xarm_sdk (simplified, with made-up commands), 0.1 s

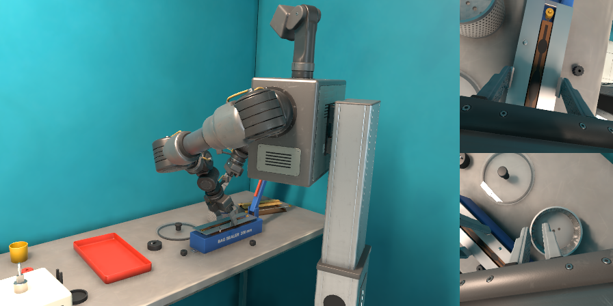R 472 -346 168, 36 27 -89, 60 -80 0, 20. L 376 -207 89, -16 -47 -87, -95 32 0, 79. Base. Camera -288 1141 656, 43 -88 -20, -89 -45 4
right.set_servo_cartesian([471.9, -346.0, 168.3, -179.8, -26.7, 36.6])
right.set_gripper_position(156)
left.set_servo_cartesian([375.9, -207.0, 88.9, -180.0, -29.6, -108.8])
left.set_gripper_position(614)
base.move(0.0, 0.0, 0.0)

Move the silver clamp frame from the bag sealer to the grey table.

right.set_servo_cartesian([471.7, -346.0, 168.4, -179.8, -26.7, 36.6])
left.set_servo_cartesian([375.0, -204.6, 108.7, -180.0, -29.7, -108.7])
left.set_gripper_position(537)
